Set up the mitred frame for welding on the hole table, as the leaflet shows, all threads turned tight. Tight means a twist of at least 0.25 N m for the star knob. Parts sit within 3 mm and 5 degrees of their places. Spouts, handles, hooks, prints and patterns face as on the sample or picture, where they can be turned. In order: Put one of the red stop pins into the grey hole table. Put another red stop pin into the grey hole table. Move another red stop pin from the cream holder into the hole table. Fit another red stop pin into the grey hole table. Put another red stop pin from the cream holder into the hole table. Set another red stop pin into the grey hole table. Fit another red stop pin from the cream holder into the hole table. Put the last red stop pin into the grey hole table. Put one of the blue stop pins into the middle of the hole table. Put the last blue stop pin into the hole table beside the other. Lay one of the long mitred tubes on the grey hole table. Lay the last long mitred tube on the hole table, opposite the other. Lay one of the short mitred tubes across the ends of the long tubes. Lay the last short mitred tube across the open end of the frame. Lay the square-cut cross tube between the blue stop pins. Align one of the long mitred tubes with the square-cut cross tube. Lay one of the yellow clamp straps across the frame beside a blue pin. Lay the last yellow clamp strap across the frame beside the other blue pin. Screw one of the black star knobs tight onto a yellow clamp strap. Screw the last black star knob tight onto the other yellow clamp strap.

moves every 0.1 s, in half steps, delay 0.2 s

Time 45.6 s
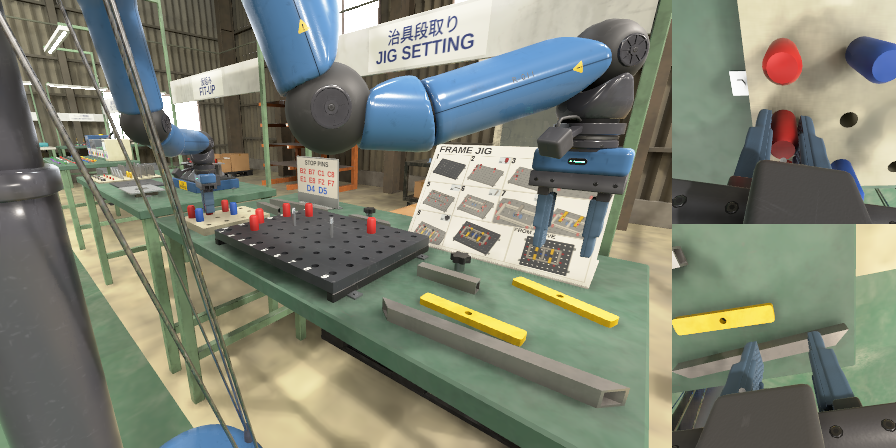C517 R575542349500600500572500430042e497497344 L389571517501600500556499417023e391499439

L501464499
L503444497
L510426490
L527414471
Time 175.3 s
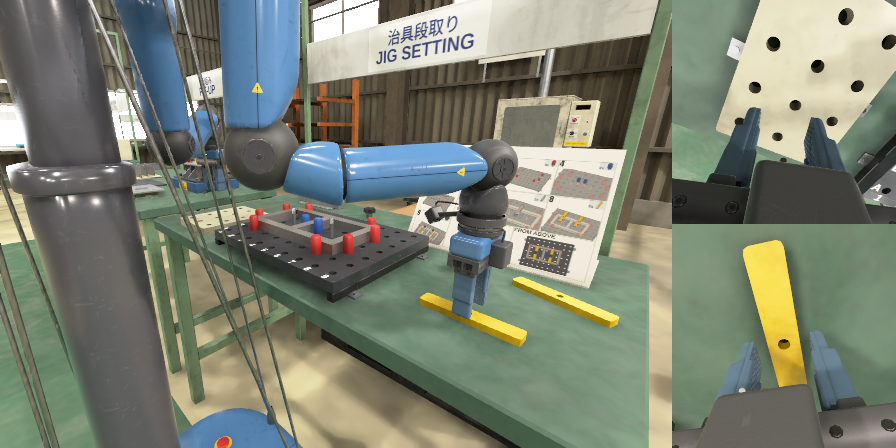C517 R554575365500600501428500431046e475510356 L398551513500600500587500452042e405510436

R500510500
hold
hold
hold
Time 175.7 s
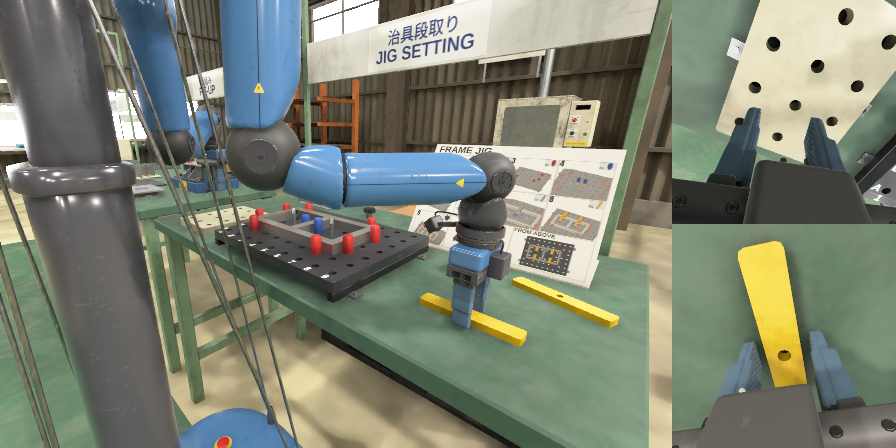C517 R554579365500600501428500431046e475510356 L399551513500600500587500452042e405510436

R500500500500500500460
R500500500500500500460
R500498500500500500460
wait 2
R500500500500500500470
hold
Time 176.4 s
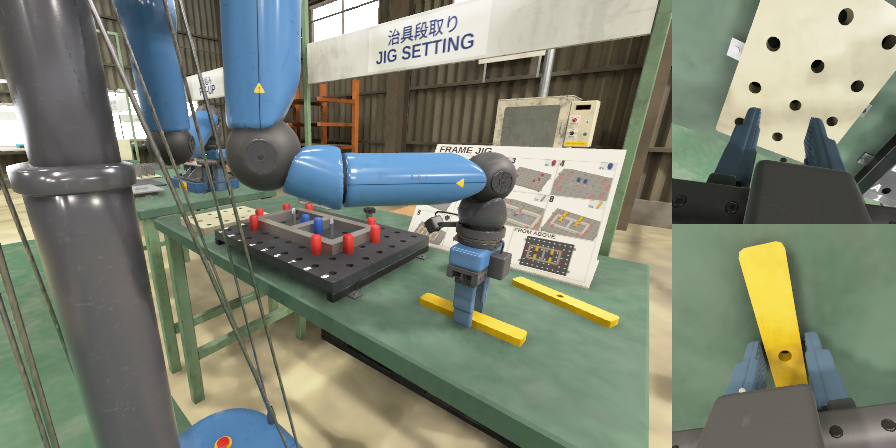C517 R554578365500600501428501431030e475510356 L399551513500600500587500452042e405510436

hold
R500494500
R500480500
R500458500
R499436501500498500500
R489414512500494500500
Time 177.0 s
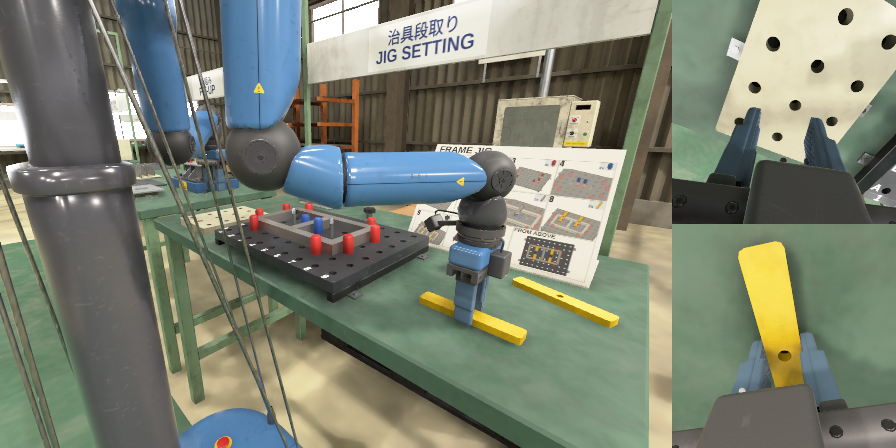C517 R554577365500600501428500431030e475510356 L399551513500600500587500452042e405510436

R477400528500488500500
R460408548500478500500
R444430571499470501500
R432456584499464501500
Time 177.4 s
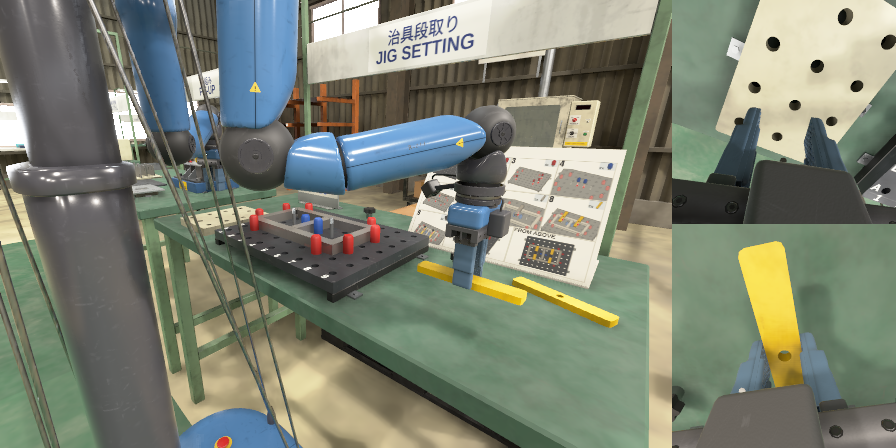C517 R552560367500600500431501428030e473510355 L399551513500600500587500452042e405510436

R426476590500460500500
R422490591501458501500
R423496593501456501500
R423498593501458501500
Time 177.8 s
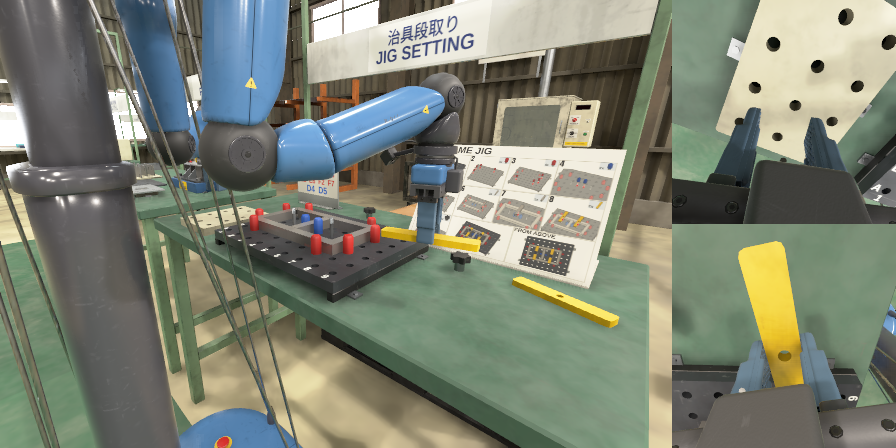C517 R538549385500600499452499412030e469509349 L399551513500600500587500452042e405510436

R423498595501458501500
R423498595501458501500
R423498595501458501500
R422498594500458503500
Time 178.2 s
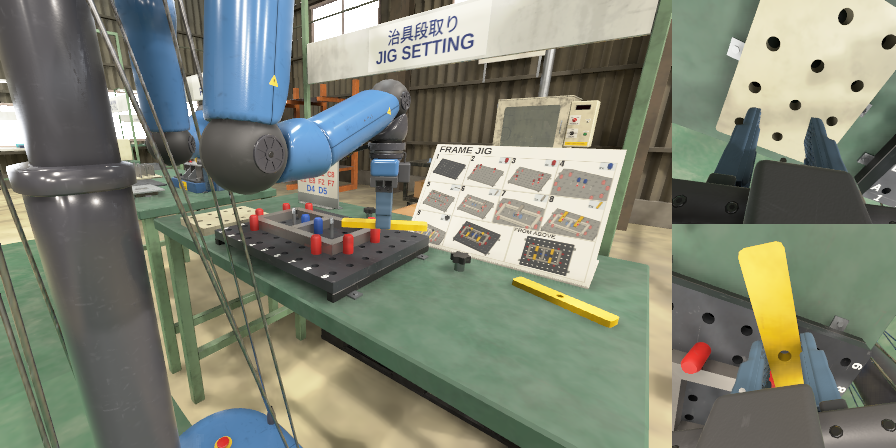C517 R521549405500600499483499402030e473509344 L399551513500600500587500452042e405510436

R421498596500458503500
R423498595501458501500
R423496595501458501500
R422496594501458501500
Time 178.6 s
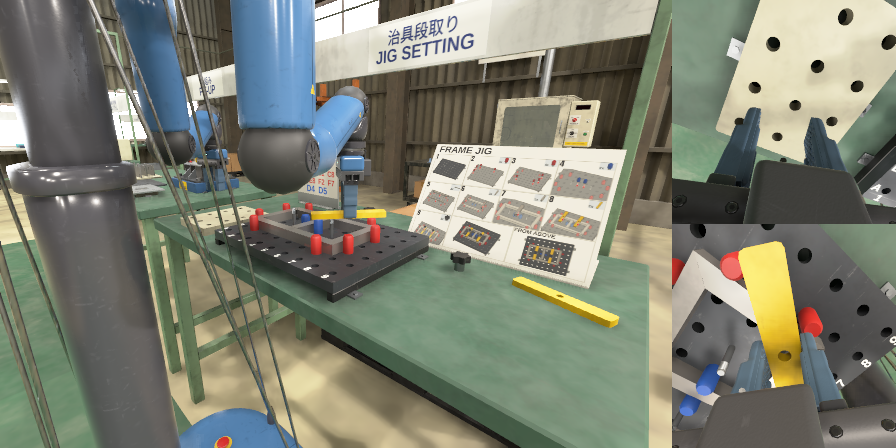C517 R504549425500600499514499401030e482510352 L399551513500600500587500452042e405510436

R421496596501456501500
R422498594501458501500
R422500594500458503500
R430502585500462503500
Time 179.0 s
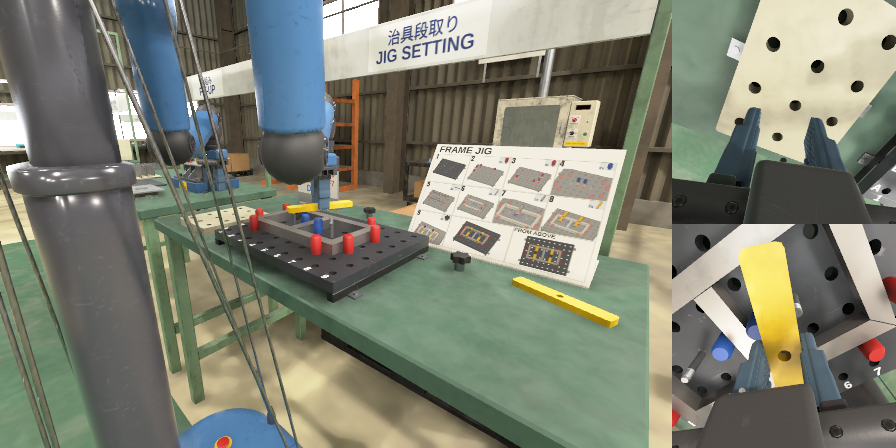C517 R488549445500600499545499411030e484510368 L399551513500600500587500452042e405510436

R444504571501470501500
R459510549501478501500
R477514528501486501500
R490510513
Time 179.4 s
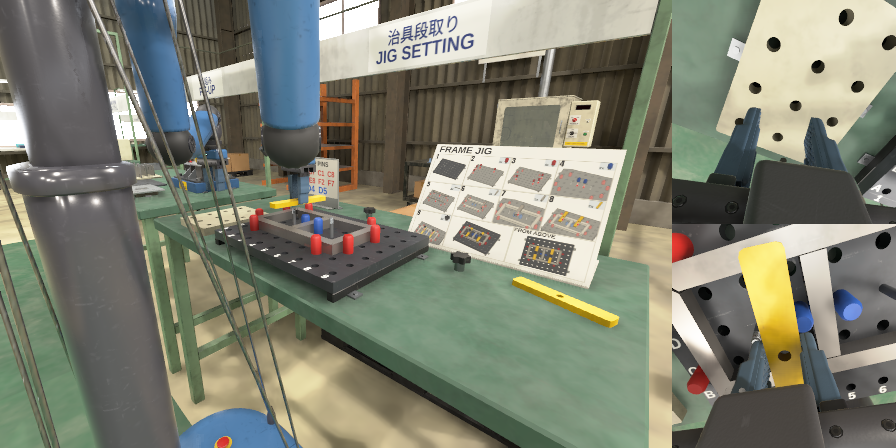C517 R473551463499600498568499426030e481506386 L398551514500600500587500452042e405510436

R497502503
hold
hold
hold
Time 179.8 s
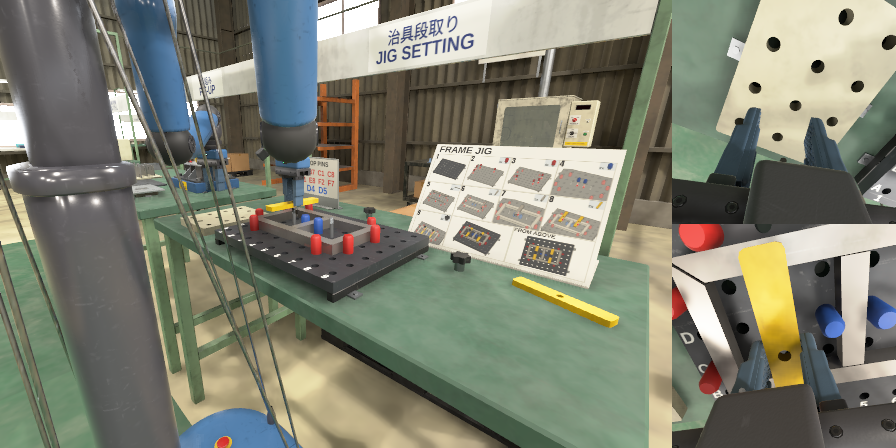C517 R470553467499600499572500431030e479504389 L399551513500600500587500452042e405510436

hold
R500498500501500499500
R500500500503500497500
R500504500
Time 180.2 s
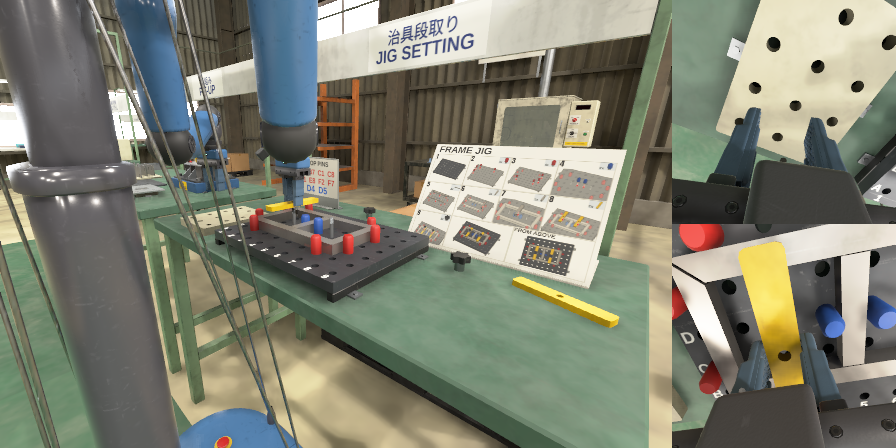C517 R470553467499600499572500431030e480504389 L398551514500600500587500452042e405510436

R499510499
R500514497
R501518499
R500520500
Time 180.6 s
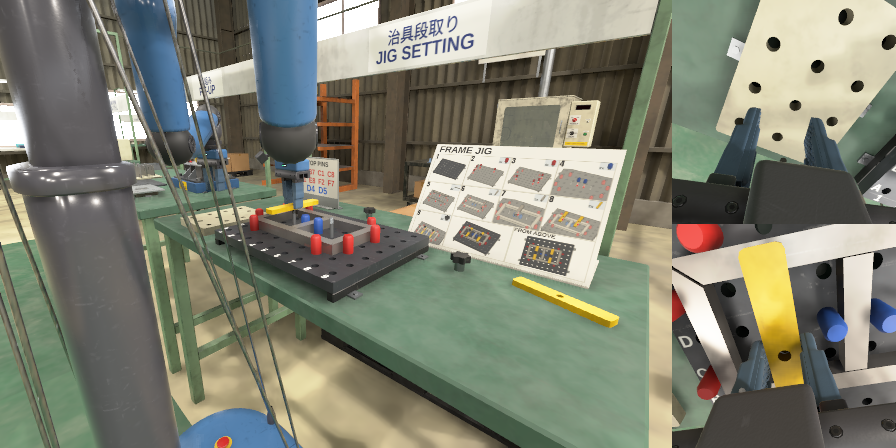C517 R470556467500600500572500431030e479505388 L399551513500600500587500452042e405510436

R500520500
R499516499
R500512500
hold
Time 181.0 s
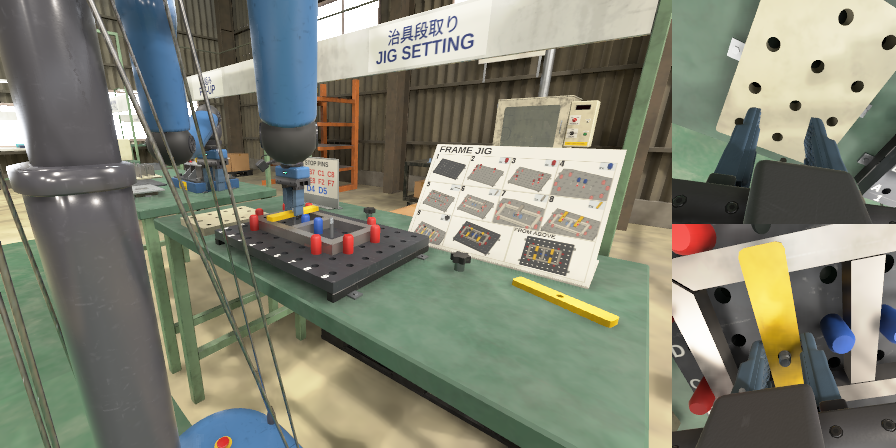C517 R470561467500600500572500431030e479505388 L399551514500600500587500452042e405510436

R501500499
hold
hold
R500496500500500500500
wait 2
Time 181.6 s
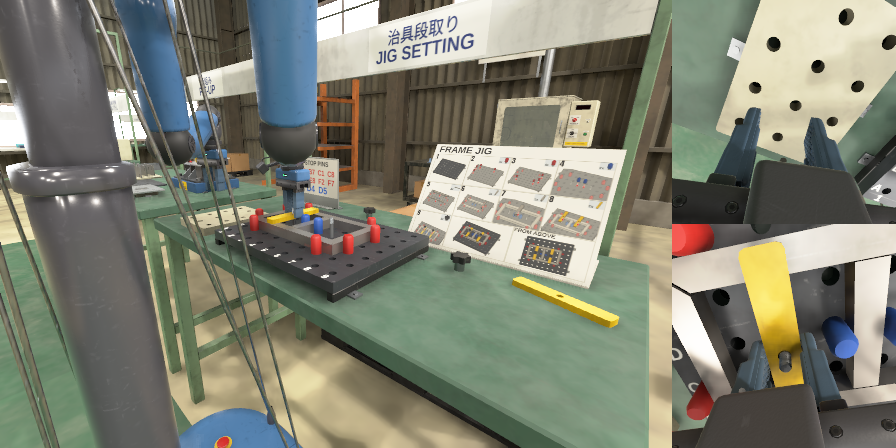C517 R470562467500600500572500431030e479505388 L398551514500600500587500452042e405510436

hold
R500500500500500500516
hold
hold
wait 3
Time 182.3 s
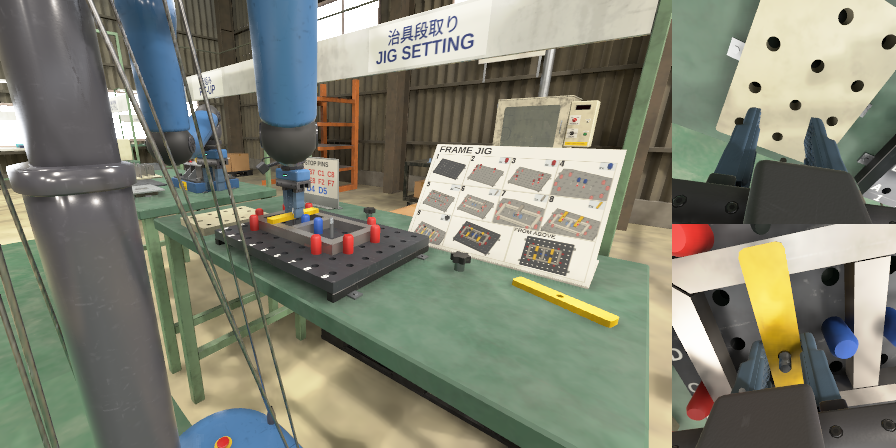C517 R470562467500600500572500431034e479505388 L398551513500600500587500452042e405510436

R499494499
R499482499
R503470497
R508456494500498500500
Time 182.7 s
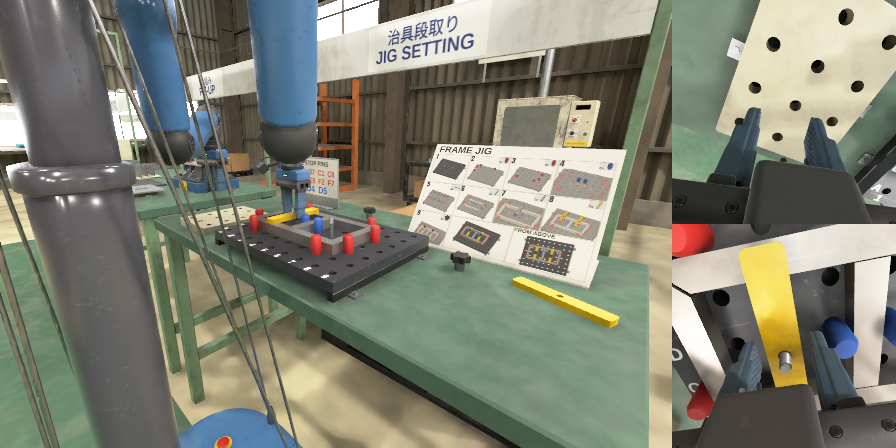C517 R470561467500600500572500431046e479505388 L399551513500600500587500452042e405510436

R524452484500494500500
R551460463500486500500
R579474446499478499500
R594486435499474499500
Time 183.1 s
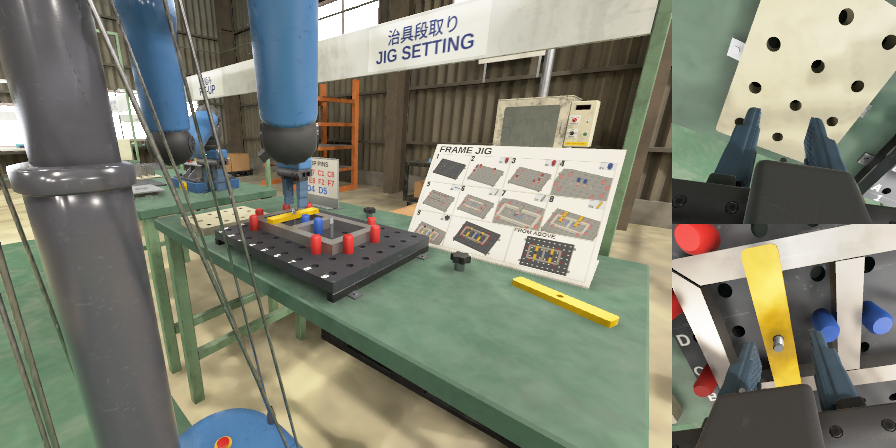C517 R472553466500600500573500432046e480505387 L398551514500600500587500452042e405510436

R600494432500474500500
R601498431500472500500
R603500432499472499500
R603502432499472499500
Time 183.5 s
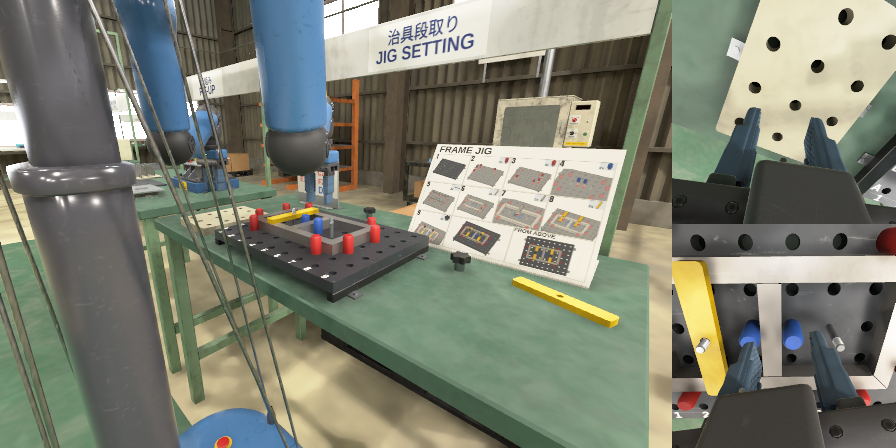C517 R491549452500600500584501446046e485509375 L399551513500600500587500452042e405510436

R601502431499472499500
R603500429499472499500
R604500431499474499500
R603500432499474499500
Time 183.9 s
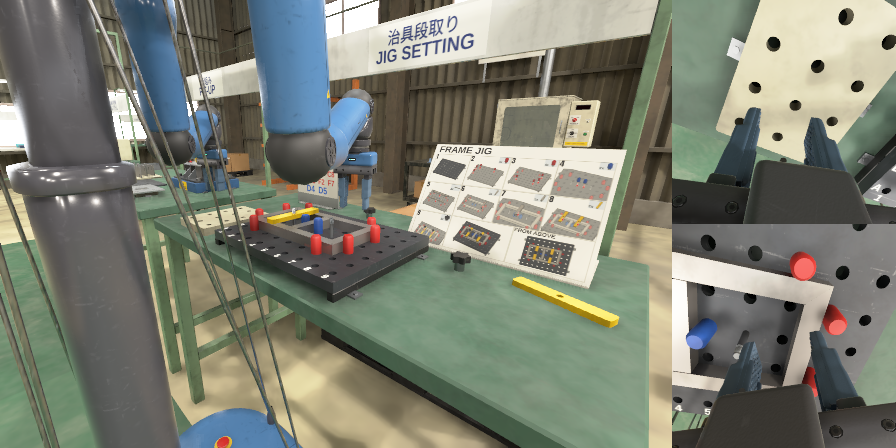C517 R514549438499600500594501466046e487510365 L398551513500600500587500452042e405510436

R603502432499472499500
R603502432500472497500
R603500432500472497500
R604500431499472499500
